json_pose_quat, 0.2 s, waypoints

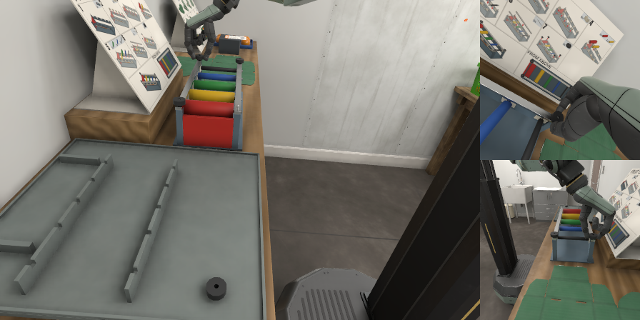R 605 -537 992, 0 0 -100, 99 -11 0, 12, tips 20 34 149, 22 76 150, 8 54 83, -13 49 75. Base. Camera 485 516 1268, -4 -83 -55, -100 0 8
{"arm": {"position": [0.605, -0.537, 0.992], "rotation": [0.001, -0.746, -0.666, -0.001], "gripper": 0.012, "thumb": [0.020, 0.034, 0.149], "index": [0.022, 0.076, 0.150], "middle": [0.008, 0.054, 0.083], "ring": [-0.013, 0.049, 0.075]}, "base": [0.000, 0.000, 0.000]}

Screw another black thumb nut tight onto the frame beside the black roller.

{"arm": {"position": [0.605, -0.536, 0.992], "rotation": [0.002, -0.746, -0.666, -0.001], "gripper": 0.016, "thumb": [0.020, 0.030, 0.148], "index": [0.021, 0.080, 0.149], "middle": [0.008, 0.054, 0.082]}}
